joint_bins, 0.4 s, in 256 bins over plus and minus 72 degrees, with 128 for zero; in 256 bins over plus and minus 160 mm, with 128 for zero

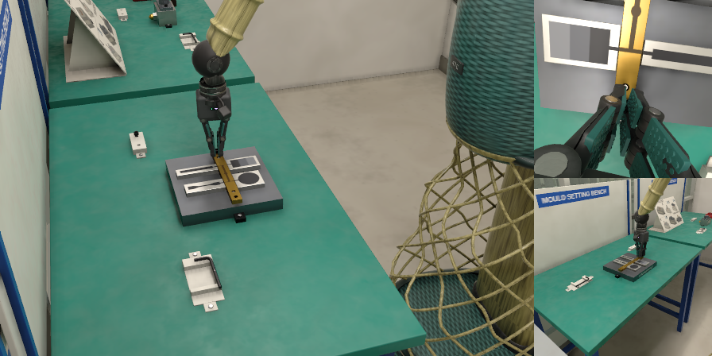R joints 130 -11 5 98 6 -32 99, 763 -79 62, 0 1 -100, 100 -5 0, 6. Torso joints 687. Camera 873 1239 852, -15 -82 -56, -98 18 0

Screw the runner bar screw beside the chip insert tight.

128 128 128 128 128 127 128 46 128
